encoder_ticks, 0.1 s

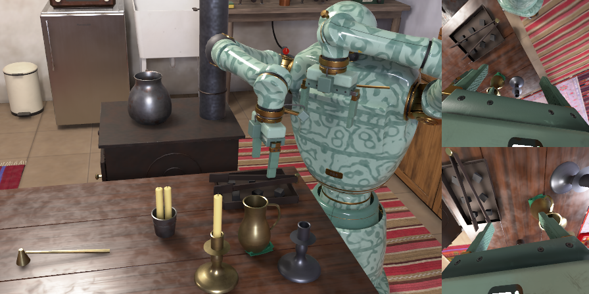R joints 133 14 -104 81 147 -107 137, 572 -60 187, 4 -3 -100, 64 77 0, 95. L joints 144 21 -91 96 -95 121 -144, 457 46 300, 0 0 -100, 0 100 0, 110. Torso joints 172. Camera 1513 427 776, -74 -49 -46, -56 83 2
3563,2206,862,2970,3721,835,3604,95,3690,2289,1010,3140,962,3423,408,110,172

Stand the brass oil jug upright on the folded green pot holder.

done
